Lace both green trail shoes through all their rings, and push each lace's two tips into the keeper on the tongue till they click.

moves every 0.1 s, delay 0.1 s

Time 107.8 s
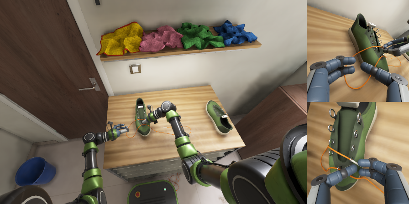C553 R490706361468592523584516551000t500491629i512508631m488508631e546653274 L451704350552550569585459466010t500514630i512487630m488487630e440656242

Rt500504498i500497498m500497498
Rt500507495i500494496m500494496
Rt500509494i500492496m500493496
Rm500494497
Rt500506497i500494497m500496498
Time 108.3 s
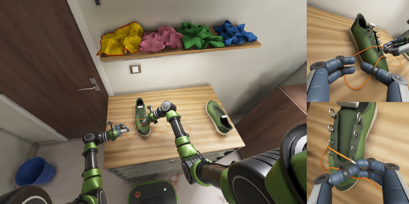C553 R490706361468592523584516551000t500496627i512504630m488503629e546653274 L451704350552550569585459466010t500514630i512487630m488487630e440656242

R501499499t500503498i500496498m500498499
R505498500t500501500i500499499m500500501
R510497500
R517496500
R524494499
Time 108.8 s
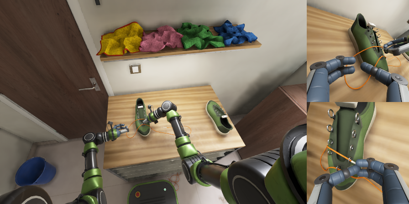C553 R491706362468592523584516551000t500496628i512504630m488504630e546653274 L451704350552550569585459466010t500514630i512487630m488487630e440656242

R527494498
R526494497
R519496498
hold
hold
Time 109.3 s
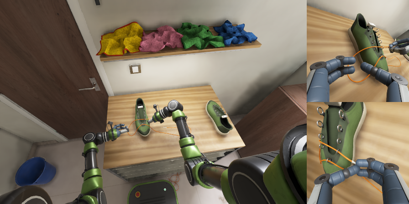C553 R500704361468592523584516551000t500496628i512504630m488504630e548653272 L451704350552550569585459466010t500514630i512487630m488487630e440656242

R501499499
hold
hold
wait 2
R510500495500500498500
R522500491501500496500
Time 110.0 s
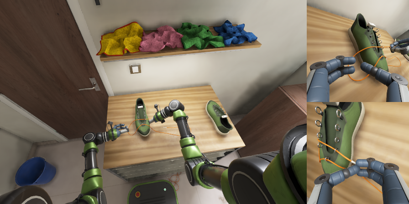C553 R502704361468592523584516551000t500496628i512504630m488504630e549653272 L451704350552550569585459466010t500514630i512487630m488487630e440656242

R541501485502500492500
R556501480503501489500
R568501475503501487500
R576502472503501485500
R581503470504501484500
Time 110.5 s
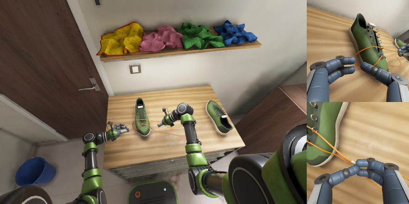C553 R521704355480594526586504551000t500496628i512504630m488504630e551655264 L451704350552550569585459466010t500514630i512487630m488487630e440656242

R583503470504501483500
R583503470504501482500
R583503470503501482500
R583503469503501482500
R583503469503501483500
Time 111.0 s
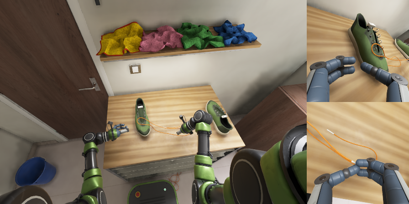C553 R555706343502595532585482550000t500496628i512504630m488504630e552656251 L451704350552550569585459466010t500514630i512487630m488487630e440656242

R583503469503501482500
R583503469503501482500
R579503470503501483500i500498499
R574502473503501484500
R561502478502501487500
